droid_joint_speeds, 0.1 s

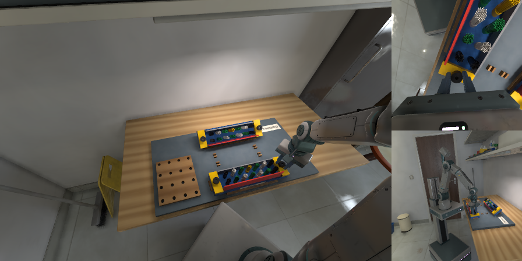R joints 2 22 18 122 -12 37 -149, 463 98 73, 0 0 -100, 11 99 0, 27. Torso joints 484. Base. Head 40 50. Camera -18 199 671, 49 41 -77, 64 -77 0

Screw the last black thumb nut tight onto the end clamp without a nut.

[-0.38, -0.03, -0.45, -0.01, 0.28, -0.01, 1.77, 1.00, 0.000, 0.000, 0.000, 0.00, 0.00, 0.00]
